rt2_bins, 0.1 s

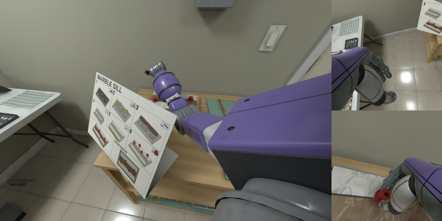R 562 -548 52, 0 0 -100, 6 -100 0, 17, tips 14 30 124, 24 62 125, 6 62 125, -10 42 56. L 558 293 435, -37 20 -91, -79 44 42, 30, tips 15 -24 125, 23 -69 125, 6 -69 125, -10 -40 66. Base. Head -49 41. Camera 154 -63 459, 50 -56 -66, -75 -66 0

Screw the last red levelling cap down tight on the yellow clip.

0 128 128 129 128 128 130 249 127 123 129 128 130 128 128 130 129 128 128 128 128 128 128 128 128 128 176 128 128 128 128 128 128 128 128 128 128 128 128 128 128 128 128 128
